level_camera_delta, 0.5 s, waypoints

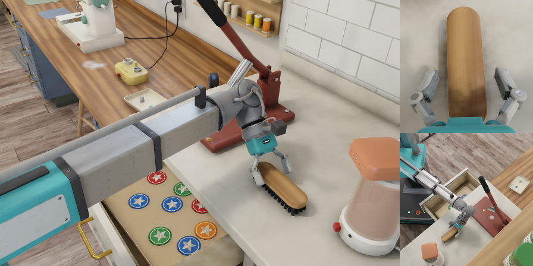R 167 563 610, 36 69 -62, -87 0 -50, 67. Camera 1497, 0 58 81, 100 0 0

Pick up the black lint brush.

R500508502506498503489
